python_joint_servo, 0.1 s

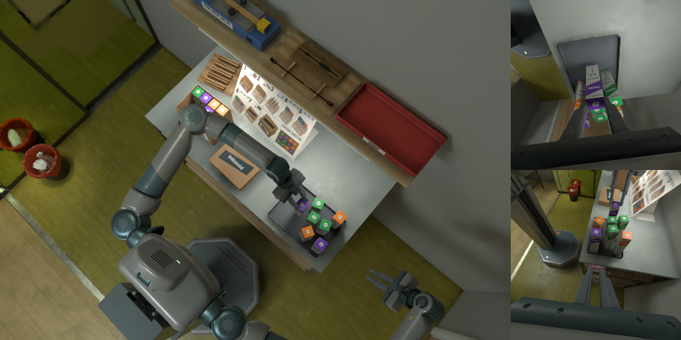R joints 89 78 -80 83 -56 96 -82, 525 -509 263, -2 57 -82, 100 4 0, 16. L joints 101 15 -102 100 102 -50 -7, 567 -140 207, 2 -50 -87, 100 3 0, 40. Torso joints 754. Base. Camera 275 -261 1723, 17 22 -96, 68 -74 -5
right.servo_j([1.556, 1.359, -1.388, 1.454, -0.982, 1.674, -1.436])
right.gripper.move(0.016)
left.servo_j([1.755, 0.258, -1.774, 1.742, 1.773, -0.867, -0.118])
left.gripper.move(0.040)
torso.move(0.754)
base.move(0.000, 0.000, 0.000)

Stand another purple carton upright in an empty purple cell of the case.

right.servo_j([1.558, 1.360, -1.387, 1.456, -0.982, 1.675, -1.433])
left.servo_j([1.822, 0.362, -1.777, 1.847, 1.774, -0.875, -0.028])
left.gripper.move(0.038)
torso.move(0.753)
